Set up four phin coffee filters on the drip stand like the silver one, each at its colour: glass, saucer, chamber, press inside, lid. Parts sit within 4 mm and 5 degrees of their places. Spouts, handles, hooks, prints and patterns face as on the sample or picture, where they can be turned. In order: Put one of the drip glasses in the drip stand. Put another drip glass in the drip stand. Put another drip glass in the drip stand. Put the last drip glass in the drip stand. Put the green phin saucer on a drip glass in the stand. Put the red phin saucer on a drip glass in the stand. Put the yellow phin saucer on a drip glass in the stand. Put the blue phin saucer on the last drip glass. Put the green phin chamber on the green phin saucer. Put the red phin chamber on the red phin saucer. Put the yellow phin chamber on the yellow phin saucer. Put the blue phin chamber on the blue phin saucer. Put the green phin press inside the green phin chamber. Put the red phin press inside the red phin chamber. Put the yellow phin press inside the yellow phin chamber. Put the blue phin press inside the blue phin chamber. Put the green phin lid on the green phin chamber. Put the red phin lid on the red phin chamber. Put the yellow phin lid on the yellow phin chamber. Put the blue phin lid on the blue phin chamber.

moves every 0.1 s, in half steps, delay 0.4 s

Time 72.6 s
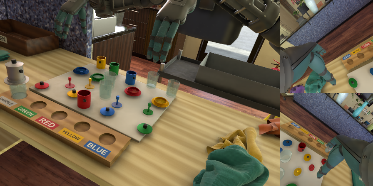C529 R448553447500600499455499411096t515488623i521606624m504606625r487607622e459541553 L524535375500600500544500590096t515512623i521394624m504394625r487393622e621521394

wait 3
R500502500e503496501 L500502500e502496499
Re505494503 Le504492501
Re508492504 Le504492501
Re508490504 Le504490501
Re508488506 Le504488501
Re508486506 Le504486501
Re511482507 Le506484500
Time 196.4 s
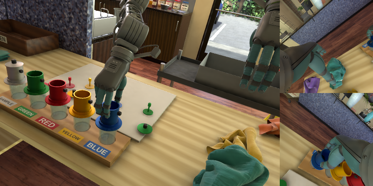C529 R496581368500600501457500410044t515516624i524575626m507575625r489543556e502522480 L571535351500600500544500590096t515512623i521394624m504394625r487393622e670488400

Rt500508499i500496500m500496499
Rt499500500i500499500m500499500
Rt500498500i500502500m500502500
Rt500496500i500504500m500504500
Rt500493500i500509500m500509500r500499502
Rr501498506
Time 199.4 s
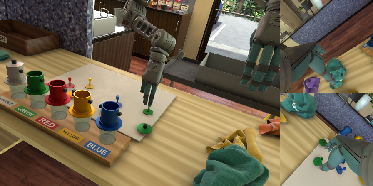C529 R529597416500600500469500405060t515509625i524584626m507584626r490540566e502538523 L571535352500600500544500590096t515512623i521394624m504394625r487393622e670488400

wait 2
R503504501t500511500i500489500m500488500
R504510505
R504516505t500511500i500489500m500487500
R501520502t500510500i500493500m500494500
R500516500t500509500i500493500m500494500
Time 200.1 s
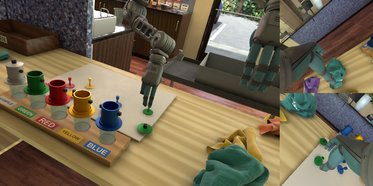C529 R529598416500600500469500405060t515509625i524584626m507584626r490540566e503538523 L571535351500600500544500590096t515512623i521394624m504394625r487393622e670488400

R500510500t500504500i500494500m500495500
R500506500t500501499i500497499m500498499
R500502500t501506499i499495499m500496499r500500499
Rt500502500i500499500m500499500r500500501
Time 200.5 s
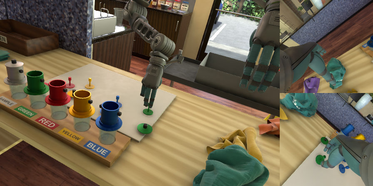C529 R530602416500600500469500405031t515524625i524570626m507570626r490540566e504539524 L571535351500600500544500590096t515512623i521394624m504394625r487393622e670488400

hold
Rt500503500i500496500m500495500r500500501
Rt500504500i500495500
Rt500505500i500494500m500495500
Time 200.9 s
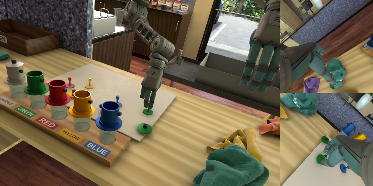C529 R530603416500600500469500405020t515529624i523564625m507565625r490540565e504539524 L571535351500600500544500590096t515512623i521394624m504394625r487393622e670488400

Rt500504500i500495500m500495500
Rt500504500i500494500m500495500
Rt500504500i500494500m500495500
Rt500499500i500494500m500500499
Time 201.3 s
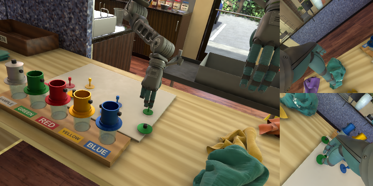C529 R530603416500600500469500405013t515532624i524561626m507560625r490540566e504539524 L571535351500600500544500590096t515512623i521394624m504394625r487393622e670488400

Rt500504499i499498499m499498499
Rt501510497i499497498m499495498r500500498
Rt501513496i499497498r500500497
R500498500t501511496i499496498r500500497
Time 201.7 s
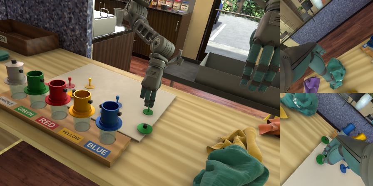C529 R530602416500600500469500405006t515534625i524555626m507556626r490540566e504539524 L571535351500600500544500590096t515512623i521394624m504394625r487393622e670488400

R500482500t501511497i499494498m500495498r500500497
R494464500t500510497r500500497
R467450494500502500500m500494497r500500497
R437442489500504500500
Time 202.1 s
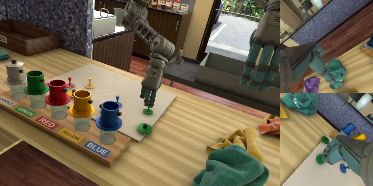C529 R530602416500600500469500405004t515536624i524555626m506556626r490540564e504539524 L571535351500600500544500590096t515512623i521394624m504394625r487393622e670488400

R417442485500504500500r500501497e449476498
R408448484500504500500e446474495
R404454483500506500500e450474495
R405458485500506500500r500501498
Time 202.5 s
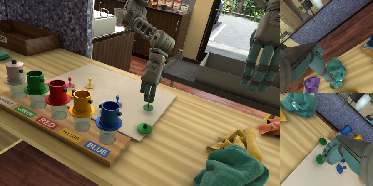C529 R525594416500600500468500405004t515536624i524554626m506556626r490540560e499537524 L571535352500600500544500590096t515512623i521394624m504394625r487393622e670488400

R404460483500506500500
R402462484500506500500t501511497
R400464484501506502500t501511496r499501499
R400464484501506502500t501512496i498494497
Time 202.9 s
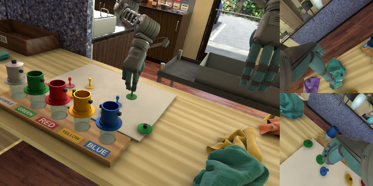C529 R506583412500600500464500407004t515536624i524554626m506556625r490541558e488531523 L571535351500600500544500590096t515512623i521394624m504394625r487393622e670488400

R401466482500508500500
R401468482500508500500
R400470482500506500500
R400470484498506501500
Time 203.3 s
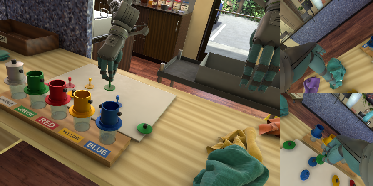C529 R484575409500600500460500408004t516536624i524554626m506556625r490542556e480525522 L571535351500600500544500590096t515512623i521394624m504394625r487393622e670488400

R398472485498506501500
R398476483500506500500
R397480481501506502500
R401484482501504502500i498493498m500493497
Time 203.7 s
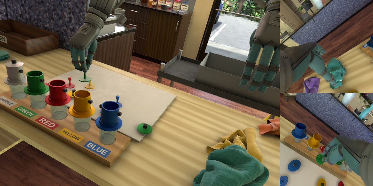C529 R462568405500600500456500410004t515536624i524555625m506556625r489543556e475520518 L571535351500600500544500590096t515512623i521394624m504394625r487393622e670488400

R415498486500504500500t501514496i498492498
R436512490t501514495
R465518495
R489516499
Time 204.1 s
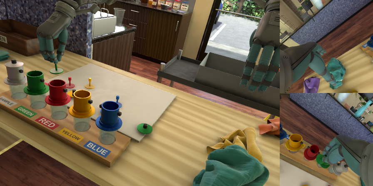C529 R440563401500600500452500412004t515536624i524555625m506556625r489543556e471514511 L571535351500600500544500590096t515512623i521394624m504394625r487393622e670488400

hold
hold
R500500500
hold
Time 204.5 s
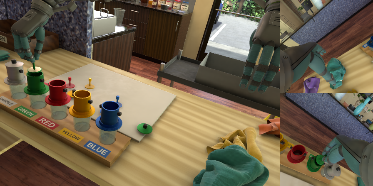C529 R429565400500600500451500413003t516537624i524554626m507556626r489543556e471513506 L571535351500600500544500590096t515512623i521394624m504394625r487393622e670488400

hold
hold
R503504501497500503500
R505508503495500504500
R503514503
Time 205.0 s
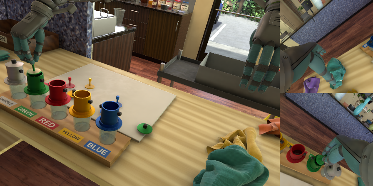C529 R429566400500600500451500413003t516537624i524554626m507556626r489543556e471513506 L571535351500600500544500590096t515512623i521394624m504394625r487393622e670488400

R501516502498500501500
R500522500
R500528500e501502497
R500530500e503502495
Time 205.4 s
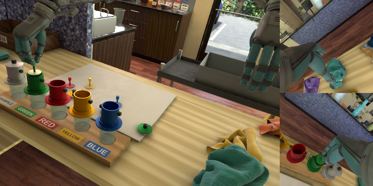C529 R429568400498600498451497413003t516537624i524554626m507556626r489543556e471514508 L571535352500600500544500590096t515512623i521394624m504394625r487393622e670488400

R498526501e505504496
R502520499e505504496
R502514499
R498506501
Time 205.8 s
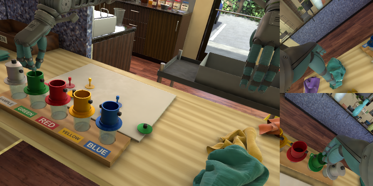C529 R429573400498600497451497413003t516537624i524554626m507556626r489543556e472515507 L571535351500600500544500590096t515512623i521394624m504394625r487393622e670488400

R498502501
hold
hold
Rt500507498i499496498m499496498
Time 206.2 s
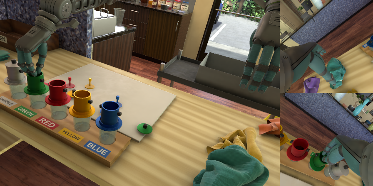C529 R429576400498600497451497413003t516537624i524554626m507556626r489543556e473515507 L571535351500600500544500590096t515512623i521394624m504394625r487393622e670488400

Rt499500500i500499500m500499500
Rt500498500i500502500m500502500
Rt500496500i500504500m501505500
hold
Rt500499500
Rt500501500i500501500m500501500
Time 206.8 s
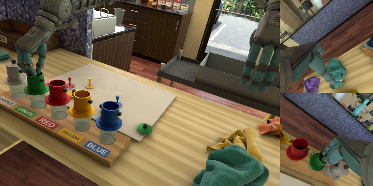C529 R429577400498600497451497413006t515535625i524555626m507556626r489543556e473515507 L571535351500600500544500590096t515512623i521394624m504394625r487393622e670488400

Ri500503500r500499502
R500492500
R501476502
R504472520500502500500r500499503
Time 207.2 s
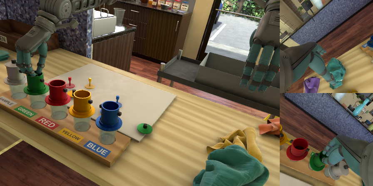C529 R429576400498600497451497413012t515532624i524559626m507561626r489543556e473515507 L571535351500600500544500590096t515512623i521394624m504394625r487393622e670488400

R514482550i500499500m499500500r501499505
R522504575502504499500r501499506
R524522585501504497500r500499505
R523532583501504497500r500500503
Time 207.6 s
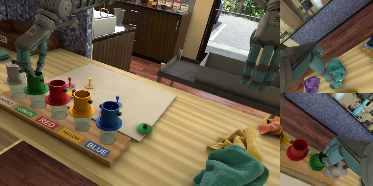C529 R429573401498600497451497413013t515533624i524561626m507561626r489542558e472515509 L571535351500600500544500590096t515512623i521394624m504394625r487393622e670488400

R521538584501506497500r500500502
R522544581502506499500
R522546579502504499500
R521548577501504497500
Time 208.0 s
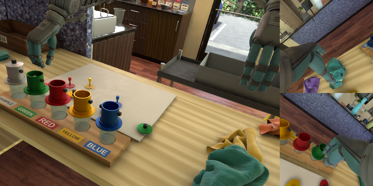C529 R434575416499600498448497415012t515533624i524560626m506561626r490540564e470516528 L571535351500600500544500590096t515512623i521394624m504394625r487393622e670488400

R521552575501504497500
R517552566502504499500
R514552550502504499500
R507540529
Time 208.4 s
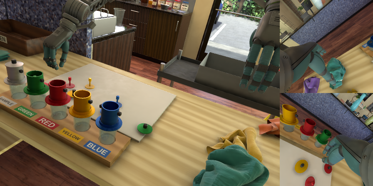C529 R439584434499600499445499417012t515533624i524560626m506561626r490540566e472516543 L571535351500600500544500590096t515512623i521394624m504394625r487393622e670488400

R504526511
R501512502
R500504500
hold
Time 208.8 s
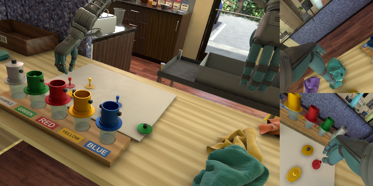C529 R442595447500600500442500418012t515533624i524560626m506561626r490540566e475516551 L571535352500600500544500590096t515512623i521394624m504394625r487393622e670488400

R500500500
hold
hold
R503504501t500495500i500505500m500505500
R503510503
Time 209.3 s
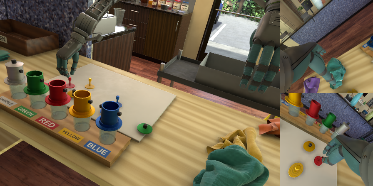C529 R442598448500600500442500418012t515533624i524560626m506561626r490540566e475517551 L571535351500600500544500590096t515512623i521394624m504394625r487393622e670488400

R503516503
R503520501t500498500
R500518500
R499512498
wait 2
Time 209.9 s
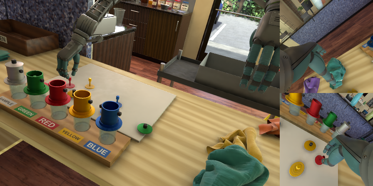C529 R443600448500600500442500418021t515529624i524565626m506566626r490540566e477518550 L571535351500600500544500590096t515512623i521394624m504394625r487393622e670488400

hold
Rt500505500i500493500m500494500
hold
Rt500505500i500493500m500494500
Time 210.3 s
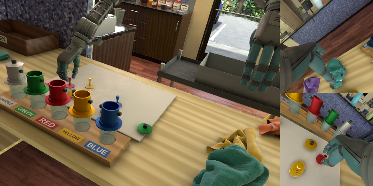C529 R443602448500600500442500418022t515528624i524565626m506566626r490540566e477519549 L571535351500600500544500590096t515512623i521394624m504394625r487393622e670488400

Rt500505500i500493499m500494499
Rt500504500i500493500m500494500
Rt500505500i500494500m500494500
Rt500503499i499498499m500499499
Rt501509497i498497498m500498498r500500499
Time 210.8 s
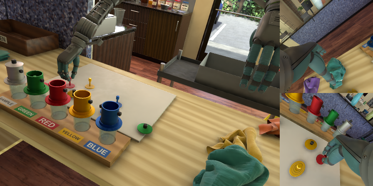C529 R443602448500600500442500418009t515534625i524557626m506558626r490540566e477519549 L571535351500600500544500590096t515512623i521394624m504394625r487393622e670488400

Rt501514495i498495497m500495497r500500497
Rt502515495i498493497m499494497
R500490500i498492497m499493497r500500497
R500474500r500500497
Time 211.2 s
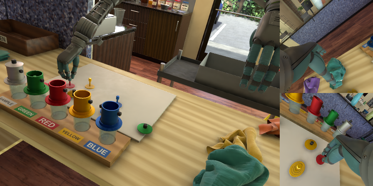C529 R443602448500600500442500418005t515535625i524554626m506556625r490540566e477519549 L571535351500600500544500590096t515512623i521394624m504394625r487393622e670488400

R501452491e481478506
R503430472r500500497
R505422450500498500500
R508426434r500501497
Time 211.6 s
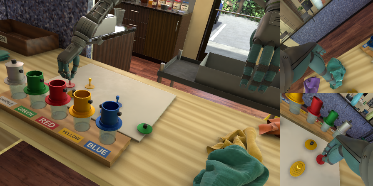C529 R443600448500600500442500418003t515537624i524554626m506556625r490540562e476518550 L571535351500600500544500590096t515512623i521394624m504394625r487393622e670488400

R511432425500496500500
R511438418
R512442414500498500500r500501499
R512446410500498500500
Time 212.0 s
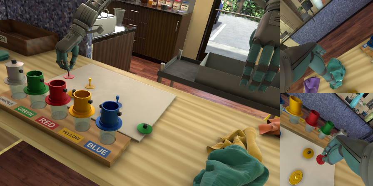C529 R444584439500600500443500418003t515536624i524554626m506556625r490541559e472515546 L571535352500600500544500590096t515512623i521394624m504394625r487393622e670488400

R512452410500496500500
R512456408t501513496r500501499
R511462406
R512468403500498500500
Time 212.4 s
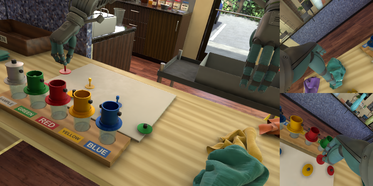C529 R447572420500600500445500417003t515536624i524554626m506556625r490542557e472518531 L571535351500600500544500590096t515512623i521394624m504394625r487393622e670488400

R511482412
R510504427498498501500
R507518456
R503518482
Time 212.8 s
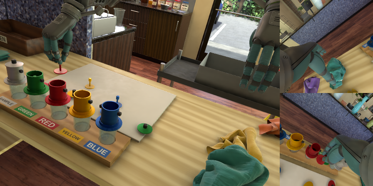C529 R449563400500600500446501416003t515536624i524554626m506556625r490543556e475518511 L571535351500600500544500590096t515512623i521394624m504394625r487393622e670488400

R499512496
hold
hold
hold
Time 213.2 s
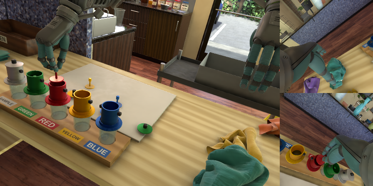C529 R451565389500600500447500415003t515537624i524554626m506556625r490543556e478518500 L571535351500600500544500590096t515512623i521394624m504394625r487393622e670488400

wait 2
R503504503
R506508504
R505514503
R503518501
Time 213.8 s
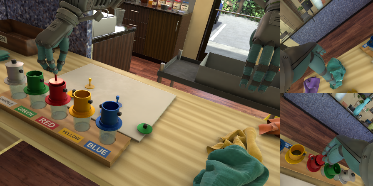C529 R451566389500600500447500415003t515537624i524554626m506556625r490543556e478518500 L571535351500600500544500590096t515512623i521394624m504394625r487393622e670488400

R500524500
R500528500
R500530500
R500526500
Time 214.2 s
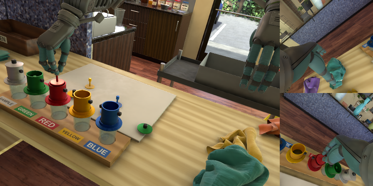C529 R451568390500600500447500415003t515537624i524554626m506556625r490543556e479519500 L571535351500600500544500590096t515512623i521394624m504394625r487393622e670488400

R500520500
R500512500
R500506500
hold
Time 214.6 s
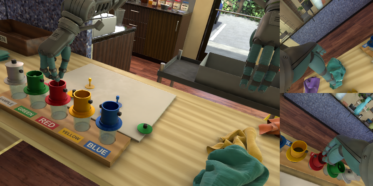C529 R451574390500600500447500415003t515537624i524554626m506556625r490543556e481520500 L571535351500600500544500590096t515512623i521394624m504394625r487393622e670488400

hold
R500500500t501510497i499495498m500495497
Rt500503499i500498499m500498499
Rt500499500i500501500m500501500
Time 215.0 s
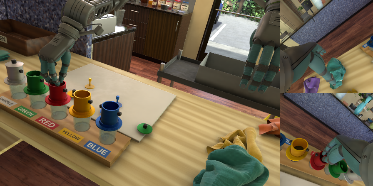C529 R451577390500600500447500415003t515537624i524554626m506556625r490543556e481520500 L571535351500600500544500590096t515512623i521394624m504394625r487393622e670488400

Rt500497500i500503500m500503500
Rt500497500i500504500m500504500
hold
Rt500499500i500504500r500499502
Rr500499505
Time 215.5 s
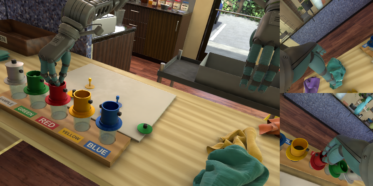C529 R451577390500600500447500415006t514535624i524555626m506557625r490543556e481520500 L571535351500600500544500590096t515512623i521394624m504394625r487393622e670488400

R500498500t501501500i499501500r500497506
R501486502r500499505
R502474512r500499504
R507480542r500500503e480500547
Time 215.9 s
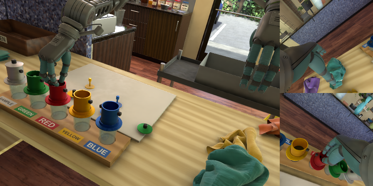C529 R451577390500600500447500415012t514533624i524560625m506560625r490542557e481520500 L571535351500600500544500590096t515512623i521394624m504394625r487393622e670488400

R514498573
R517512591r500500502
R518518593
R517522591502502499500
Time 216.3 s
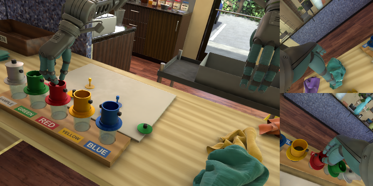C529 R452573391500600499447499415012t515533624i523560626m506560625r490540564e479520505 L571535351500600500544500590096t515512623i521394624m504394625r487393622e670488400

R517526591
R517530591
R517532591
R517534589500502500500
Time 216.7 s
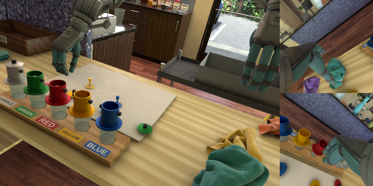C529 R455575411500600500447499415012t515534624i523560626m506560625r490540566e476522525 L571535351500600500544500590096t515512623i521394624m504394625r487393622e670488400

R515536585
R515542584
R514546580e503476560
R512550563
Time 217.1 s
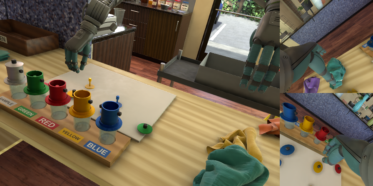C529 R459582430500600500446500416012t515534624i523560626m506560625r490540566e476519544 L571535351500600500544500590096t515512623i521394624m504394625r487393622e670488400

R509548541
R504536520
R502520506
hold
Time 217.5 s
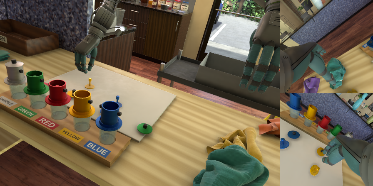C529 R462591448499600500446500416012t515534624i523560626m506560625r490540566e477515557 L571535352500600500544500590096t515512623i521394624m504394625r487393622e670488400

hold
R500500500
hold
hold
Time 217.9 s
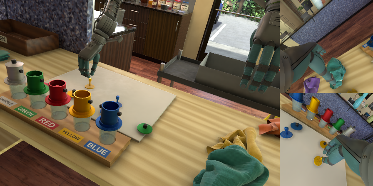C529 R463598452500600500445500416012t515534624i523560626m506560625r490540566e479516558 L571535351500600500544500590096t515512623i521394624m504394625r487393622e670488400

R502504499t500495500i500505500m501505500
R504510501
R504516501m500504500
R503520501t500498500
R500516500
R500512500
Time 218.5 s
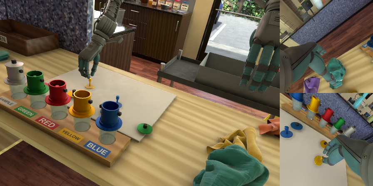C529 R464599452500600500445500416019t515530624i523564625m507564625r490540566e479517558 L571535351500600500544500590096t515512623i521394624m504394625r487393622e670488400

hold
hold
hold
Rt500505500i500495500m500495500
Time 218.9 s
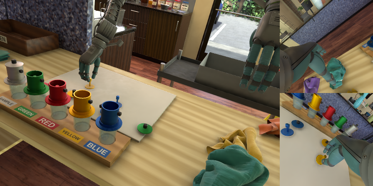C529 R464602452500600500445500416022t515528624i523565626m506565625r490540566e481519557 L571535351500600500544500590096t515512623i521394624m504394625r487393622e670488400

hold
Rt500505500i500494500m500495500
Rt500505500i500494500m500495500
Rt500504500i500494500m500495500
Rt500505500i500494500m500495500
